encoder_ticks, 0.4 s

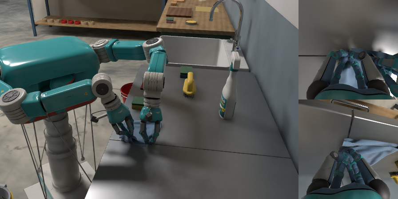R joints 97 15 -56 61 77 -81 -36, 571 87 32, 25 32 -91, -23 94 27, 0, tips 0 -3 120, 9 0 128, 0 6 124, -4 0 126. L joints 103 45 -87 69 -73 66 -45, 631 133 17, 24 -26 -94, -2 -96 26, 5, tips 0 8 123, 10 0 124, 0 -10 124, -9 0 124. Torso joints 296. Camera 1265 -362 653, -68 53 -50, 60 80 2
3150,2213,1407,2747,2919,1129,1634,0,0,-3,120,9,0,128,0,6,124,-4,0,126,3221,2559,1064,2836,1218,2801,1537,5,0,8,123,10,0,124,0,-10,124,-9,0,124,296

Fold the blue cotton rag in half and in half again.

3146,2216,1408,2752,2917,1135,1635,0,0,24,96,-44,0,71,0,-34,76,42,0,73,3217,2561,1061,2842,1216,2799,1539,0,0,-1,123,-1,0,125,0,-9,123,-7,0,123,296
